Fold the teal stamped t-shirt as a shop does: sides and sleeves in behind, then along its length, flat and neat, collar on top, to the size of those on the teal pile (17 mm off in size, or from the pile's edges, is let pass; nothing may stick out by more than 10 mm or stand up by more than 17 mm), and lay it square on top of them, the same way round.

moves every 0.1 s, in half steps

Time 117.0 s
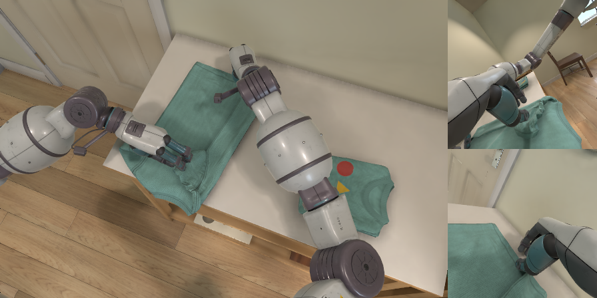C566 R494733412496596527488473595018t521539653i530577655m506577655e546708270 L453720339546587483418549530018t522461653i530423655m506422655e310722320

Rt500497500 L544514476497498493500
L540514478497498493500
L535516481497498491500
L529516484497498491500
L520516489499498494500
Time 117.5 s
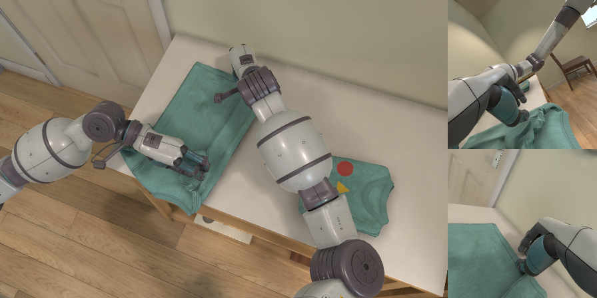C566 R494733412496596527488473595018t521538653i530577655m506577655e546708270 L464724333552583481421555527018t522461653i530423655m506422655e316729318

L511516492499498494500
L507518495
Rt499498501 L505516497
L503518496
L501518496
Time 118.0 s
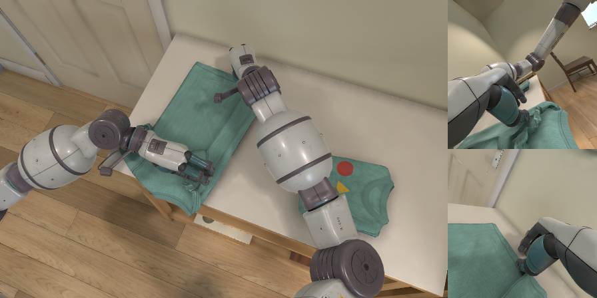C566 R494733412496596527488473595018t521539653i530577655m506577655e546708270 L466728331554582481423558526018t522461653i530423655m506422655e317733316

L500514498
L500510498
Rt500498500 L499506496
L497502493
L495500491
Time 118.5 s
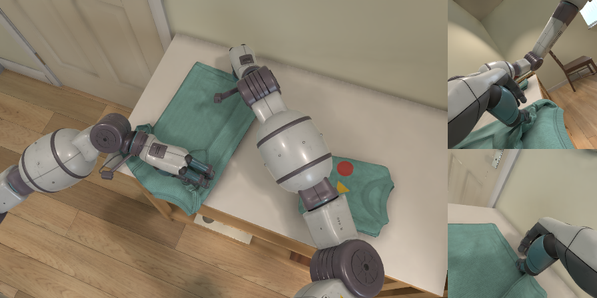C566 R494733412496596527488473595018t521539653i530577655m506577655e546708270 L465730330554582482423558527018t522461653i530423655m506422655e316734314

L494500489
L494500487
L494502485
L492502485e486492496
L492500485
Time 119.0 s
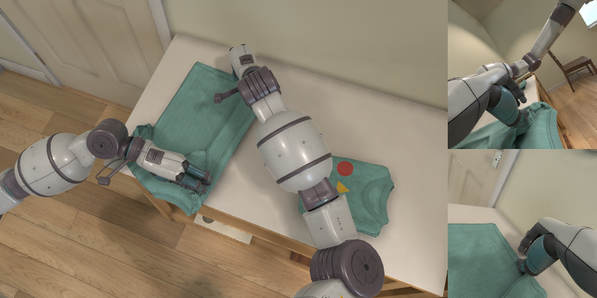C566 R494733412496596527488473595018t521539653i530577655m506577655e546708270 L464730326554582482423557526018t522461653i530423655m506422655e313733313

Rt500498501 L492500485
L492502485
L492502487
L492502487
L492502485
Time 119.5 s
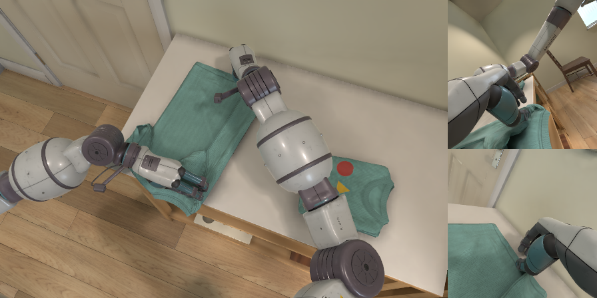C566 R494733412496596527488473595018t521539653i530577655m506577655e546708270 L461731322554582482423557527018t522461653i530423655m506422655e310732311

L492502487
L492502489
L491500491
L491500493
L491494495
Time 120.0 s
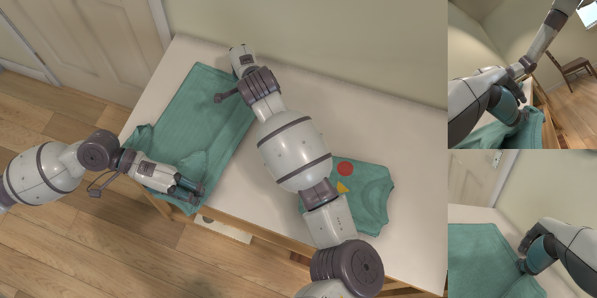C566 R494733412496596527488473595018t521539653i530577655m506577655e546708270 L459731319554582482423557527018t522461653i530423655m506422655e307731309

L490486497
L490480500
L488478502
L485478506501500504500
L484480510503502509500
